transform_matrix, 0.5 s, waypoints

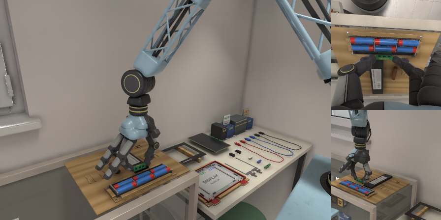R 622 130 62, 0 4 -100, 14 99 4, 44, tips 0 -39 177, 30 123 158, 0 28 178, -30 123 158. Camera 106 544 465, 65 -69 -31, -72 -69 1
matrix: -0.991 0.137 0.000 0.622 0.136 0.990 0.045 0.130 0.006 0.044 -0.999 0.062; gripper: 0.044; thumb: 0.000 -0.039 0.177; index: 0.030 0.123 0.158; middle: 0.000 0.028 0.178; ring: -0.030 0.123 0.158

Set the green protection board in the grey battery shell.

matrix: -0.991 0.136 -0.005 0.621 0.135 0.990 0.047 0.131 0.011 0.046 -0.999 0.057; gripper: 0.029; thumb: 0.000 -0.035 0.176; index: 0.030 0.125 0.157; middle: 0.000 0.022 0.177; ring: -0.030 0.125 0.157
